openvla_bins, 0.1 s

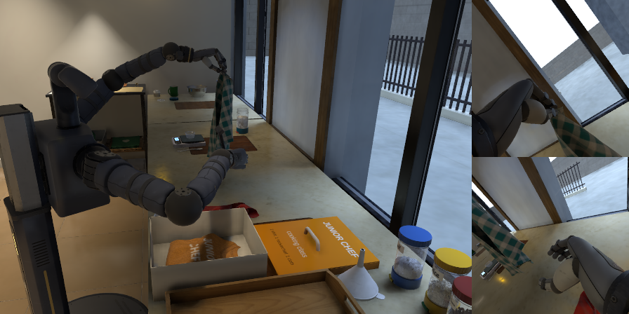R -25 -2 1406, -37 9 93, 92 -13 38, 53, tips 15 13 124, 21 81 125, 4 81 125, -12 81 122, -28 83 109. L -52 -358 1496, 66 67 36, -74 66 13, 0, tips 15 -39 125, 21 -50 126, 4 -48 126, -12 -47 122, -28 -49 109. Base. Camera 707, 1 -94 -35

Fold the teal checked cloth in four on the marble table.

128 128 127 128 128 128 140 128 128 128 128 128 128 128 128 128 128 128 128 128 128 128 131 129 124 128 130 129 0 128 128 128 128 128 128 128 128 128 128 128 128 128 128 128 128 128 130
